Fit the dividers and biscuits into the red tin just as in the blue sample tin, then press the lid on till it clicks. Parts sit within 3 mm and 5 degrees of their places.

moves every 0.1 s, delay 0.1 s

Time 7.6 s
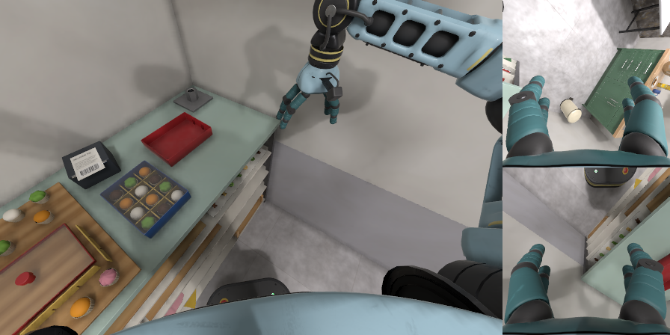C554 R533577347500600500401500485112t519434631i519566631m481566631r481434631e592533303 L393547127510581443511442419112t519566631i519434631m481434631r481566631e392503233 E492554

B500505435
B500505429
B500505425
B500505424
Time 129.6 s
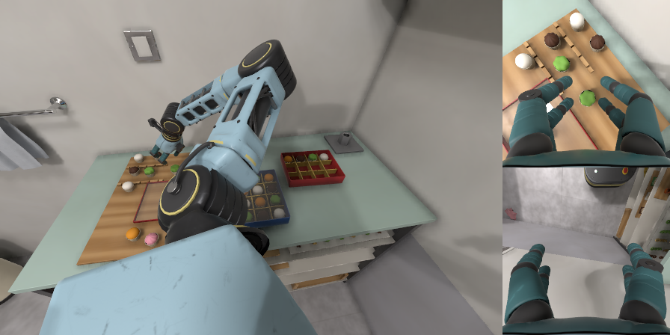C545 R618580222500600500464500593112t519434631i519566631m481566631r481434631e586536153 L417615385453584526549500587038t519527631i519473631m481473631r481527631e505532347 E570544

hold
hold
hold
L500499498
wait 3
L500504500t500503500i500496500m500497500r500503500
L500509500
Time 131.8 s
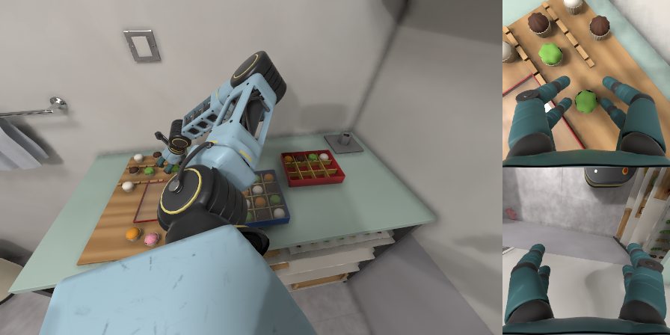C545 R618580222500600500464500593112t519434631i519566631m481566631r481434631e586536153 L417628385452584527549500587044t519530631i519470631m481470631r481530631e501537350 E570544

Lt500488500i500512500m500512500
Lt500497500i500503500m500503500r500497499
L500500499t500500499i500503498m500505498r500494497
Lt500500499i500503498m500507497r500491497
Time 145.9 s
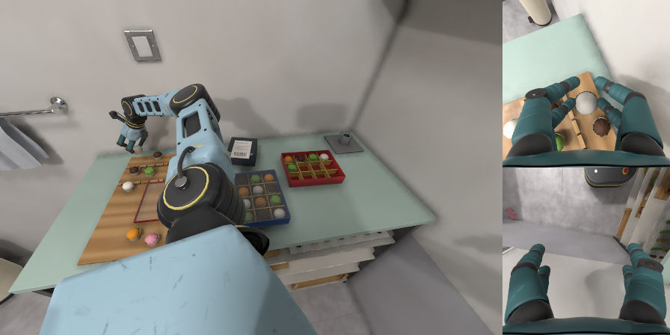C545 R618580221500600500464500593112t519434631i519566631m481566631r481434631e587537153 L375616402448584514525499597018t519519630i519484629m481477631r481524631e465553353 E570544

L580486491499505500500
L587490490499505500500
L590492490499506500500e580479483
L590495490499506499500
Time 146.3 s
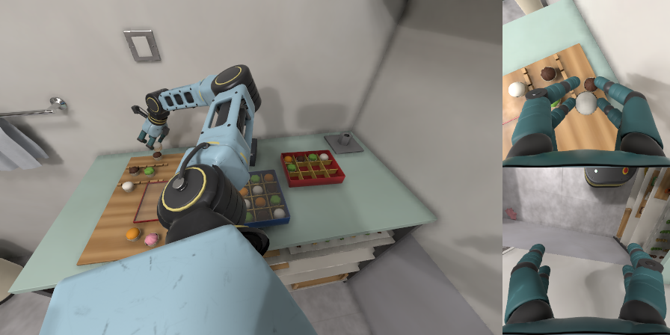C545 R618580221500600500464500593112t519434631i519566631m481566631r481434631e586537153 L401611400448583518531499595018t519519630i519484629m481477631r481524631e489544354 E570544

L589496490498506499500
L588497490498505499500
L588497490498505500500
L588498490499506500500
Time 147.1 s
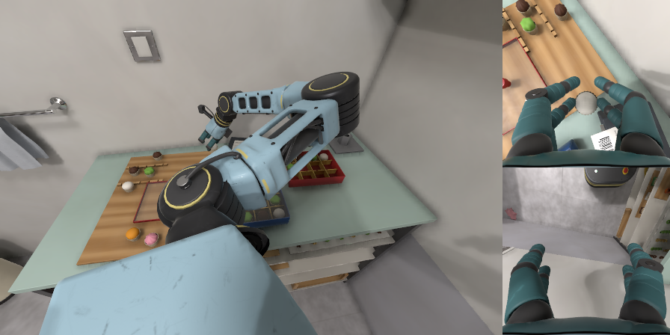C545 R618580221500600500464500593112t519434631i519566631m481566631r481434631e586536153 L460608396451583525544499590018t519519630i519484629m481477631r481524631e533539330 E570544

L588501491499506499500
L588501491499506500500
L588501491499506500500
L588503490499505500500
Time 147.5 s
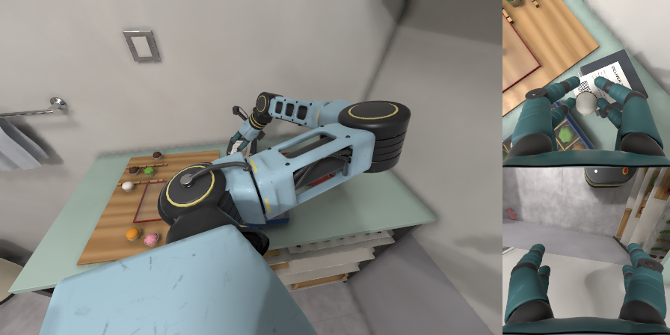C545 R618580221500600500464500593112t519434631i519566631m481566631r481434631e586536153 L489608394453583528550500586018t519519630i519484629m481477631r481524631e544543313 E570544

L588506490499505499500
L589509491499506499500
L590511491500506499500
L590512491500506500500
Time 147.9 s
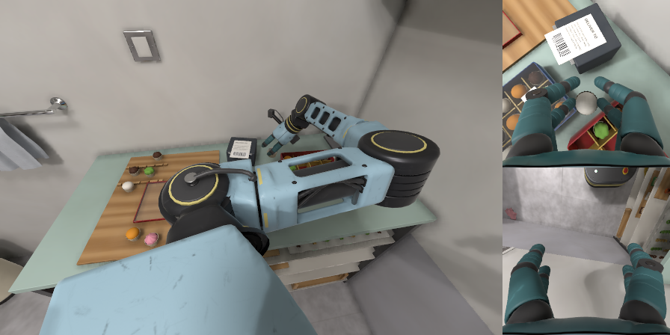C545 R618580221500600500464500593112t519434631i519566631m481566631r481434631e586536153 L518610392454584530556500583018t519519630i519484629m481477631r481524631e549549301 E570544

L585514491500506500500
L575515492499506500500
L554516494
L534515497500503499500
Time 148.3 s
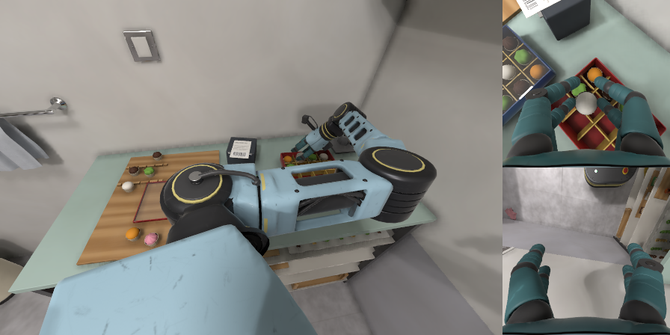C545 R618580221500600500464500593112t519434631i519566631m481566631r481434631e585536153 L546615390456583533561501579018t519519630i519484629m481477631r481524631e549555298 E570544

L516513498
L506508499
L501505499
L499502500
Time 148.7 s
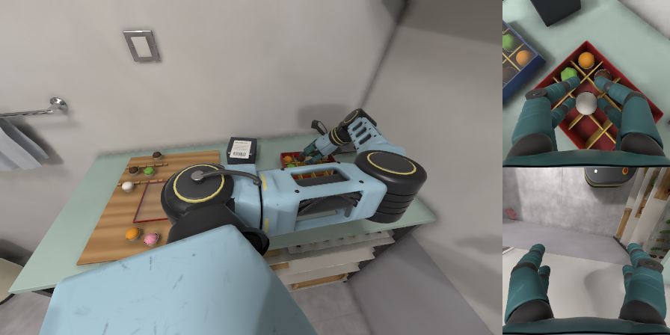C545 R618580221500600500464500593112t519434631i519566631m481566631r481434631e585536153 L552619389457584534562500578018t519519630i519484629m481477631r481524631e549558300 E570544

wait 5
L498499500
hold
hold
hold
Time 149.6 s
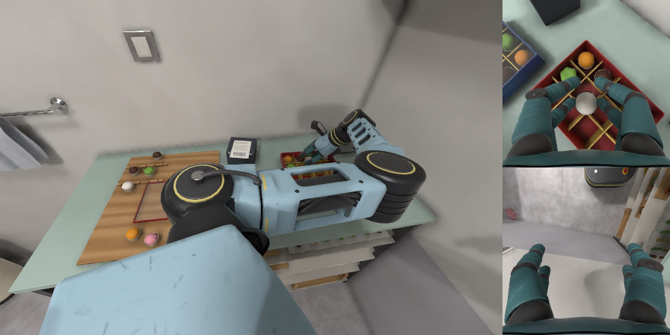C545 R618580221500600500464500593112t519434631i519566631m481566631r481434631e585536153 L552619389457584534562500578018t519519630i519484629m481477631r481524631e549558300 E570544

hold
L499501500
L498504501
L496510502
L494516503500500499500
L494519504
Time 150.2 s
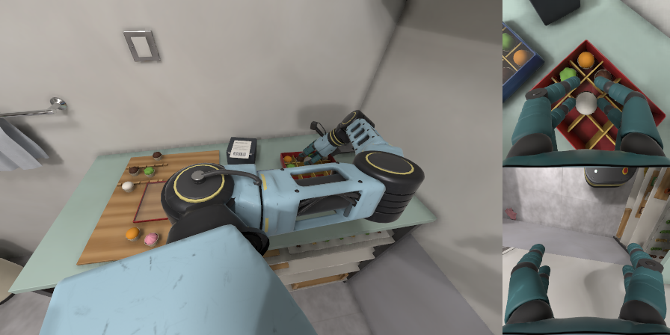C545 R618580221500600500464500593112t519434631i519566631m481566631r481434631e585536153 L551620390457584534562500578018t519519630i519484629m481477631r481524631e549559300 E570544

L493520504
L494517503
L495513502
L497507501
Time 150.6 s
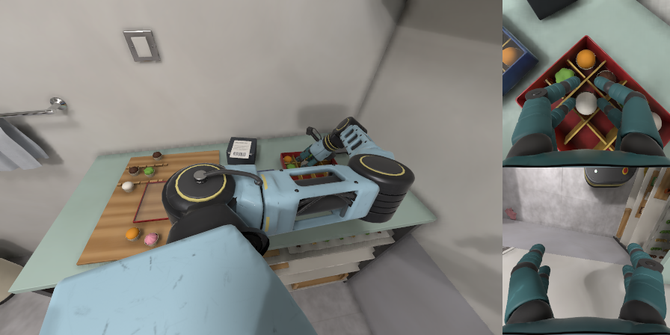C545 R618580221500600500464500593112t519434631i519566631m481566631r481434631e585536153 L550627391457584534562500578018t519519630i519484629m481477631r481524631e548562302 E570544

hold
L499501500
hold
hold
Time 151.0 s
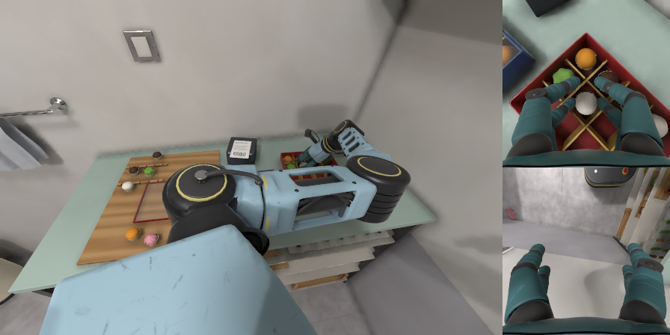C545 R618580221500600500464500593112t519434631i519566631m481566631r481434631e585536153 L549629391458584534562500578018t519519630i519484629m481477631r481524631e548563303 E570544

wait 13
L499500500t500502500i500498500m500505498r500495498
Lt500505500i500493501m500500499r500499499
Lt500508501i500490502m500497500r500502500
L499500499i500491502m500497501r500503500
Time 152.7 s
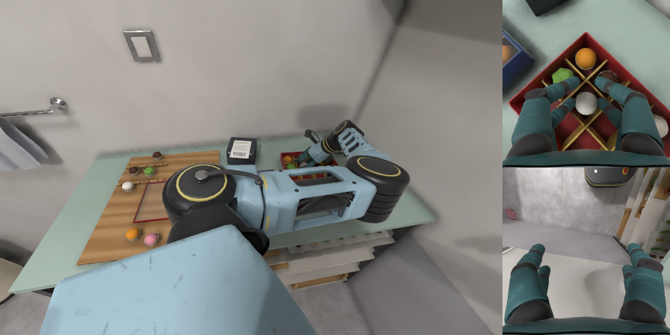C545 R618580221500600500464500593112t519434631i519566631m481566631r481434631e585536153 L549629391458584534562500578022t519520630i519482629m481476630r481525631e548563303 E570544

Li500494501m500497501
L499498499
L500494499m500499500r500503501
L503485497
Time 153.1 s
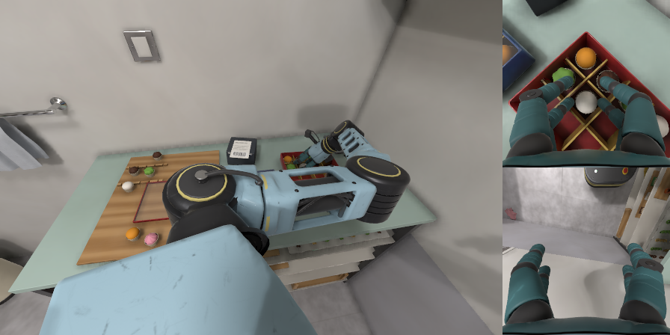C545 R618580221500600500464500593112t519434631i519566631m481566631r481434631e585536153 L549629391458584534562500578036t519527631i519474631m481473631r481526631e548563303 E570544

L504475494500498500500r500501500
L499466489500493500500
L489462485500486500500r500499500
L469467477500472500500
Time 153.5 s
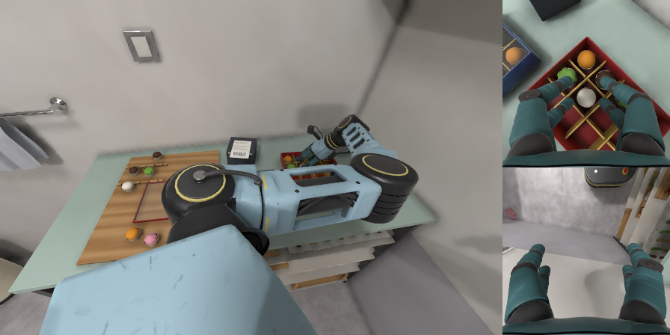C545 R618580221500600500464500593112t519434631i519566631m481566631r481434631e585536153 L550622390457584533560499580037t519527631i519473631m481473631r481528631e549560301 E570544

L451475469499458500500
L436483462499447500500e500490502
L430487457499441501500e499491507
L427490454499438501500e498492511
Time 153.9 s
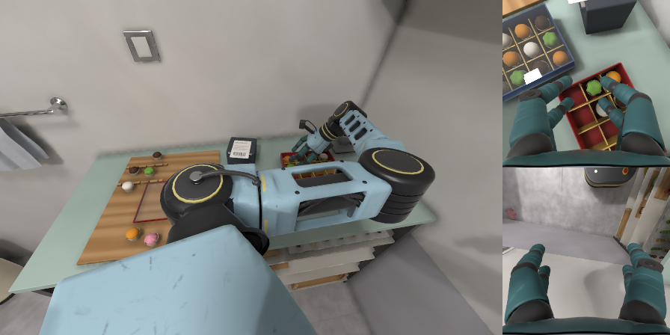C544 R618580221500600500464500593112t519434631i519566631m481566631r481434631e585536153 L537613380448584514525499597037t519527631i519473631m481473631r481527631e549555298 E570544

L426492452498437501500e497493515
L425493451498436501500
L426494449498436501500
L426495449499436501500
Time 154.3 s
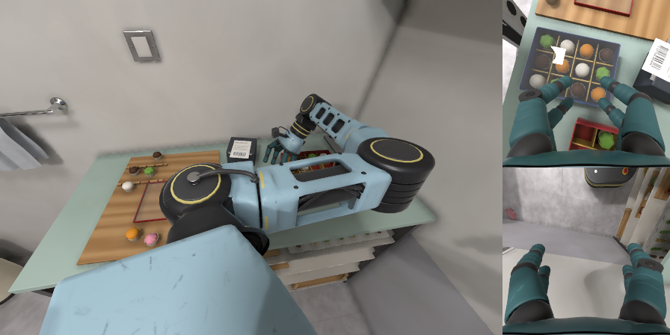C545 R618580221500600500464500593112t519434631i519566631m481566631r481434631e586536153 L513610364452585477456500590037t519527631i519473631m481473631r481527631e549552302 E570544

L427496447499436501500
L427498446499436501500
L427499445498436500500
L427501445498436500500e463499568
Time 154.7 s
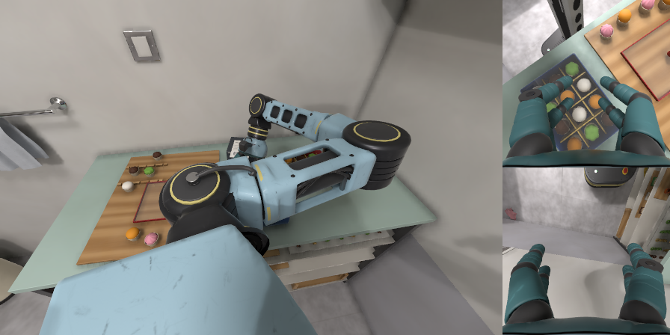C545 R618580221500600500464500593112t519434631i519566631m481566631r481434631e586536153 L490609346480585451407500538037t519527631i519473631m481473631r481527631e545551312 E570544

L426502445499435500500
L426503446499435501500
L427504446499436501500
L434506448499441501500
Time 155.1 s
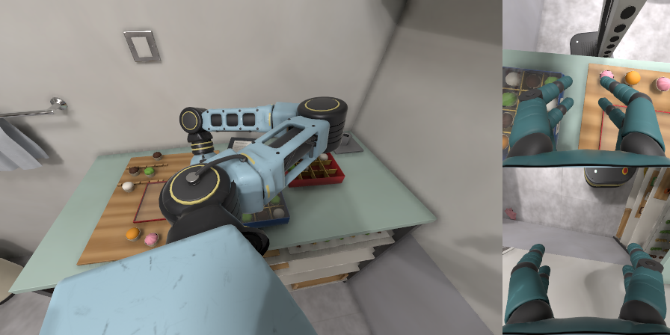C545 R618580221500600500464500593112t519434631i519566631m481566631r481434631e586537153 L467610328520584450406502465037t519527631i519473631m481473631r481527631e528551337 E570544

L444508452499448501500
L461510464499462502500
L477512476499477502500
L489510488
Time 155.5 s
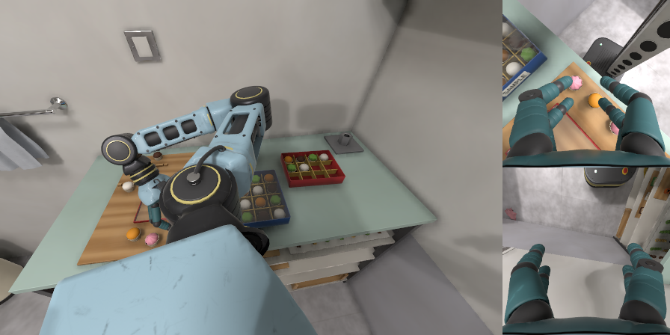C545 R618580222500600500464500593112t519434631i519566631m481566631r481434631e587537153 L450612313546583470444501417037t519527631i519473631m481473631r481527631e495554355 E570544

L496507495500496501500
hold
hold
hold
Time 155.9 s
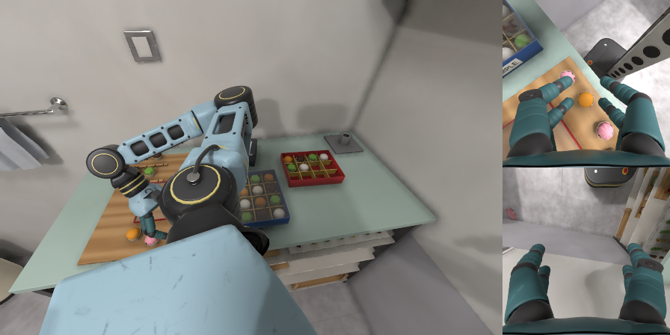C545 R618580222500600500464500593112t519434631i519566631m481566631r481434631e586537153 L447615311548584474452500412037t519527631i519473631m481473631r481527631e488554355 E570544

hold
hold
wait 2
L499500498
hold
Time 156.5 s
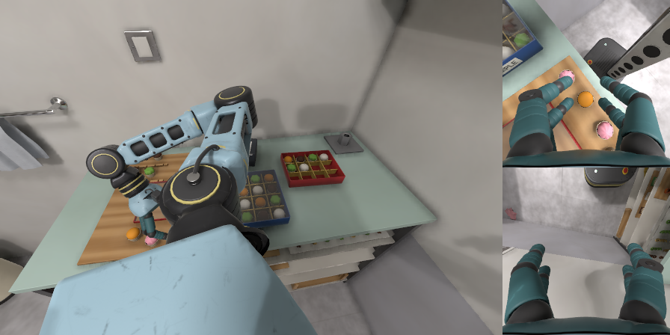C545 R618580222500600500464500593112t519434631i519566631m481566631r481434631e586537153 L447615311548584474452500412037t519527631i519473631m481473631r481527631e488554356 E570544

hold
L500500499
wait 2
L500504499t500504500i500496500m500497500r500504500
L500510500
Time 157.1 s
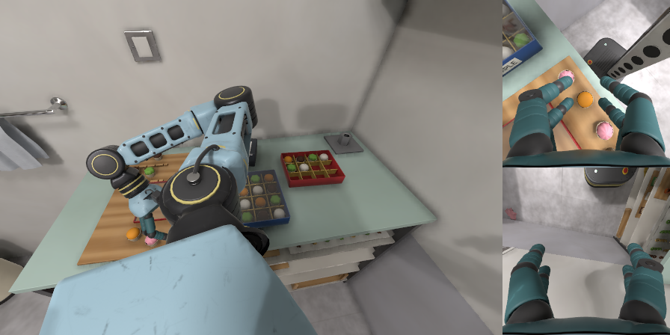C545 R618580222500600500464500593112t519434631i519566631m481566631r481434631e586537153 L447615310548584474452500412037t519527631i519473631m481473631r481527631e488554356 E570544

L501520500i500497500r500503500
L501528500499501500500
L501530500
L501527499
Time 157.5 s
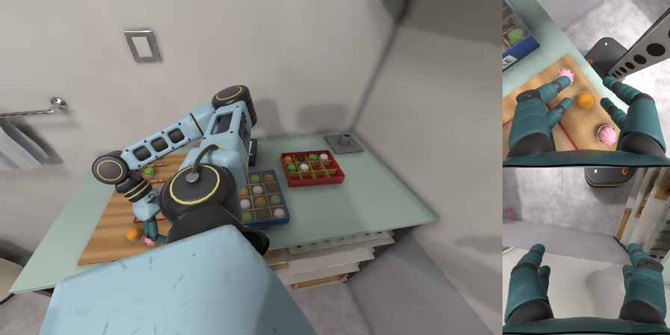C545 R618580222500600500464500593112t519434631i519566631m481566631r481434631e586537153 L447621311548584473452500413044t519530631i519470631m481470631r481530631e487554356 E570544

L500519499
L500511499
hold
hold
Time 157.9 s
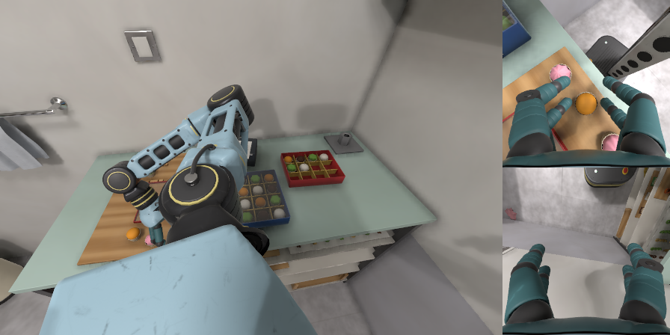C545 R618580222500600500464500593112t519434631i519566631m481566631r481434631e586537153 L448628311548583473451499413044t519531631i519470631m481470631r481530631e485554356 E570544

L499500499
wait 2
L498500499501500500500t500488500i500512500m500512500r500488500
L498501500
Lt500488500i500512500m500512500r500487500
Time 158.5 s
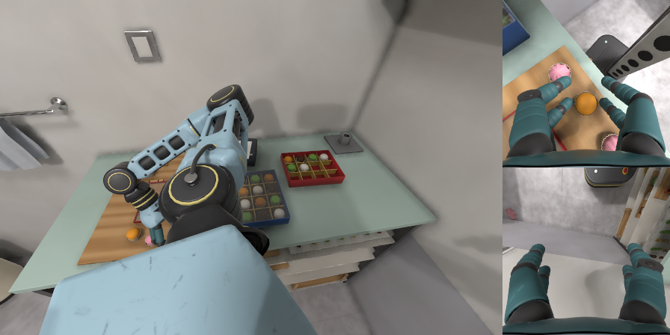C545 R618580222500600500464500593112t519434631i519566631m481566631r481434631e586537153 L447629311547584473451500413034t519525631i519474631m481474631r481526632e485554356 E570544

Lt500500499i500501499m500503499r500497499
Lt500500499i500503498m500507497r500492497
L499500499m500508497
L499498499
L499493499i500502499
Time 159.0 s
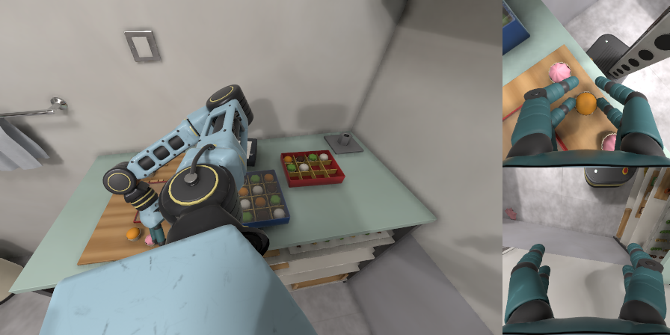C545 R618580222500600500464500593112t519434631i519566631m481566631r481434631e586537153 L447629311547584473451500413021t519520630i519482630m481476631r481523631e484554356 E570544

L499481499
L501468501
L506461506
L513462515e533500496
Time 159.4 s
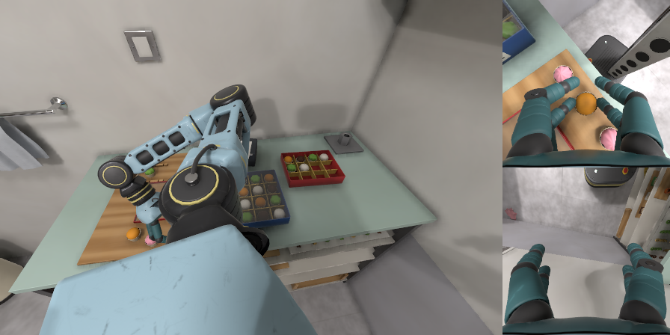C545 R618580222500600500464500593112t519434631i519566631m481566631r481434631e586537153 L447622311547584473451500413020t519519630i519483629m481476631r481523631e487554356 E570544

L527470530500501499500e544489490
L540479544500502499500e554474483
L553487550e562463475
L562490550501502499500e560453466
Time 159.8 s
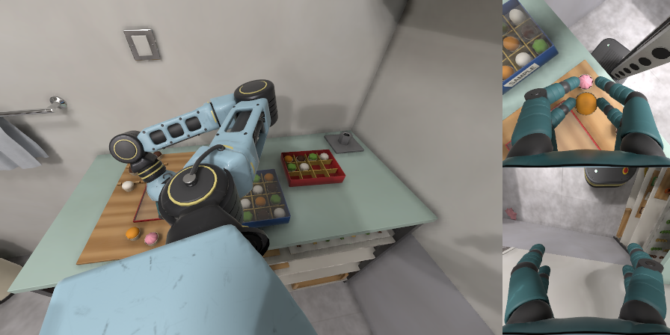C545 R618579222500600500464500593112t519434631i519566631m481566631r481434631e586536153 L456612322546584472449499414020t519519630i519484629m481476631r481523631e501550353 E570544

L568492545501502499500e557460460
L572493541501502499500e554468455
L575494539501502499500
L577496540501502499500e538476454
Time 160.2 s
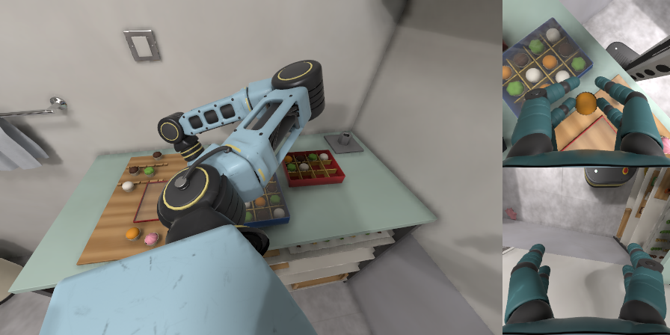C545 R618580222500600500464500593112t519434631i519566631m481566631r481434631e586536153 L478610337545584471447499415020t519519630i519484629m481476631r481523631e521538341 E570544

L575497542501503498500e526476461
L573498545e518482469
L570499547501502498500e514492478
L570500548501502499500e510499486
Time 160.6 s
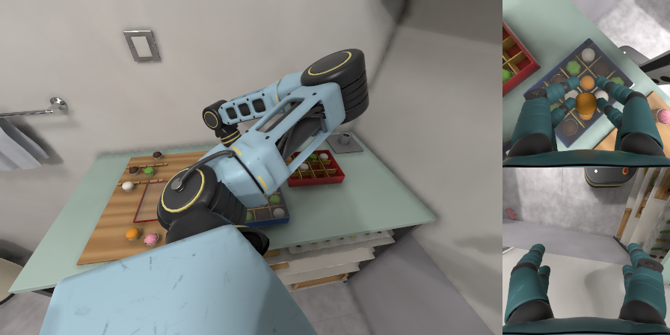C545 R618580222500600500464500593112t519434631i519566631m481566631r481434631e586536153 L502610352545584469444499417019t519519630i519484629m481476631r481523631e531531328 E570544

L571502548501502499500e507504493
L573503548501502499500e505510499
L574504546501502499500
L574505545
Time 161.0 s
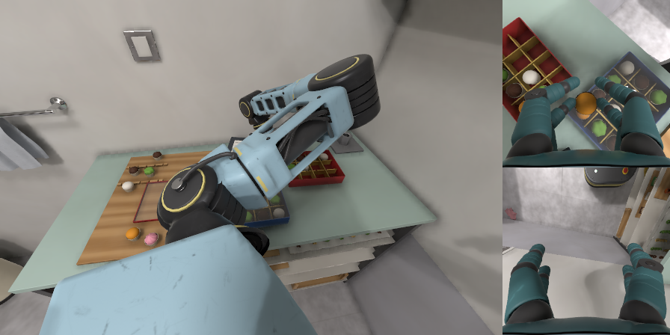C545 R618580221500600500464500593112t519434631i519566631m481566631r481434631e586536153 L526611368543584467441499419019t519519630i519484629m481476631r481523631e534532325 E570544

L574505543501501498500
L573506541501501498500
L569507537502501498500
L561509532502501498500
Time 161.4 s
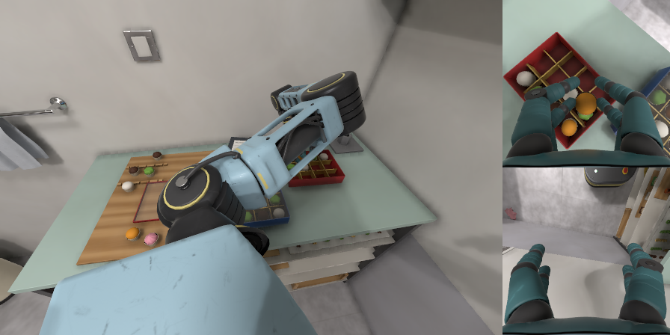C545 R618580221500600500464500593112t519434631i519566631m481566631r481434631e586536153 L550613383542584466439498421019t519519630i519484629m481476631r481523631e533539329 E570544

L544511522
L527512513501500498500
L513510506
L505506502
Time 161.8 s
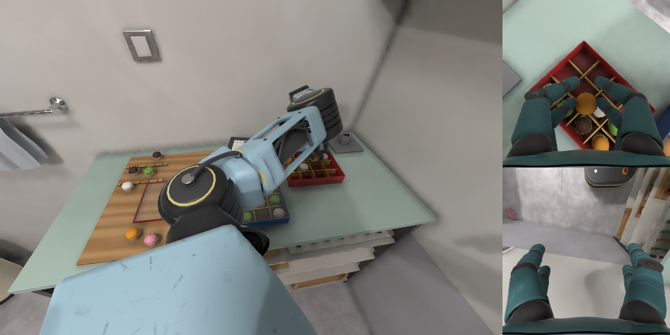C545 R618580221500600500464500593112t519434631i519566631m481566631r481434631e586536152 L564617390542584466438499422019t519519630i519484629m481476631r481523631e529548336 E570544

hold
hold
hold
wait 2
L500501498
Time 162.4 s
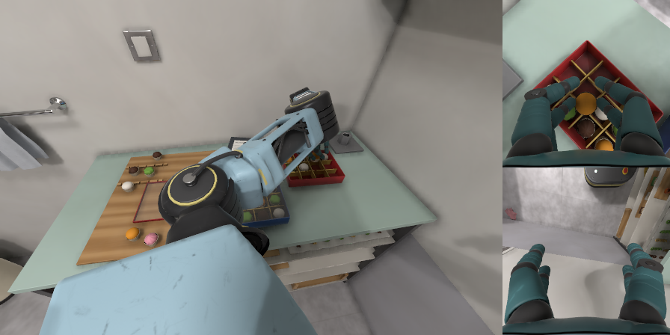C545 R618580221500600500464500593112t519434631i519566631m481566631r481434631e586536153 L565618391543584466438500421019t519519630i519484629m481476631r481523631e528550337 E570544

L501504498
L503510496
L505516495
L506521494
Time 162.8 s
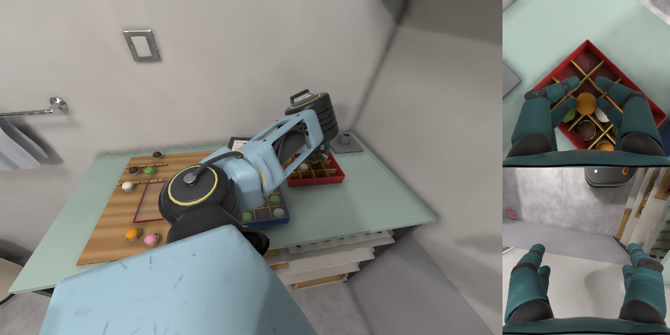C545 R618580221500600500464500593112t519434631i519566631m481566631r481434631e586536153 L565620391543584466438500421019t519519630i519484629m481476631r481523631e529551337 E570544

L506522494
L505519495
L503514496
L501508497
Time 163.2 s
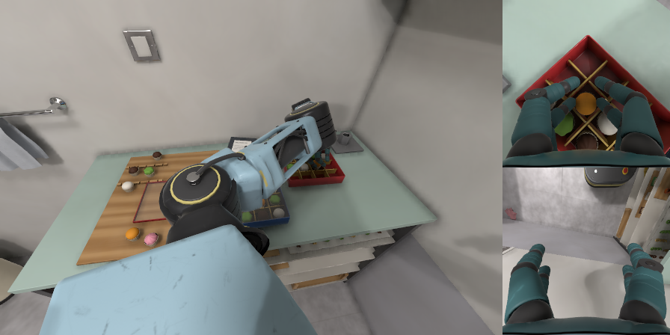C545 R618580221500600500464500593112t519434631i519566631m481566631r481434631e586536152 L568627389543584466438500421019t519519630i519484629m481476631r481523631e529555337 E570544

L500504498
hold
hold
hold
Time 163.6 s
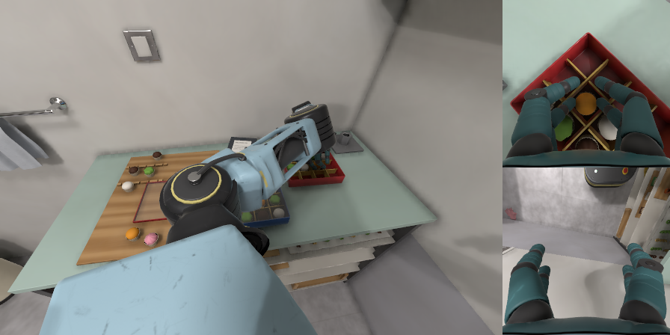C545 R618580221500600500464500593112t519434631i519566631m481566631r481434631e586536153 L568629389543584467438500421019t519519630i519484629m481477631r481523631e529556337 E570544

hold
hold
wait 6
L499499497m500507498
Lt500502500i500497501m500504499r500496499
